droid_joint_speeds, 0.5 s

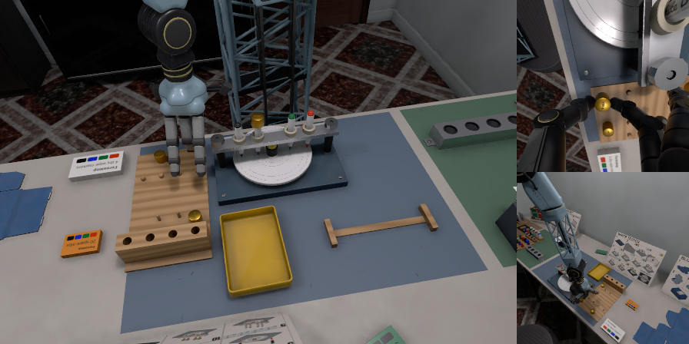R joints 44 40 -5 129 24 10 -50, 395 -368 55, 4 -2 -100, 93 -36 4, 23, tips 0 -25 175, 30 112 167, 0 21 177, -30 108 170. Torso joints 603. Base. Camera 1010 -391 620, -62 18 -77, 34 94 -6

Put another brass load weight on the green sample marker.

[-0.56, -0.40, -0.34, 0.12, -0.05, 0.32, 0.32, 0.95, 0.000, 0.000, 0.000, 0.000, -0.023, 0.014, 0.000, 0.000, 0.000, 0.000, -0.011, 0.006, -0.001, 0.000, 0.000, 0.000]
